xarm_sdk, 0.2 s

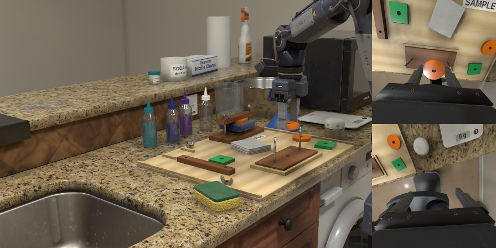R 314 -139 1125, 0 0 -100, 0 -100 0, 110. L 381 209 1030, 1 0 -100, 22 -98 1, 54. Base. Camera -447 1192 1347, 77 -59 -24, -61 -79 -2
right.set_servo_cartesian([313.8, -139.3, 1125.2, -180.0, 0.2, 0.0])
right.set_gripper_position(850)
left.set_servo_cartesian([380.7, 208.9, 1030.1, 179.7, -0.5, 12.8])
left.set_gripper_position(420)
base.move(0.0, 0.0, 0.0)

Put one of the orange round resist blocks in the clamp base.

right.set_servo_cartesian([314.0, -139.5, 1125.2, -180.0, 0.1, 0.0])
left.set_servo_cartesian([370.2, 219.2, 988.6, 179.7, -0.4, 11.3])
left.set_gripper_position(345)
base.move(-0.3, 0.1, 0.0)
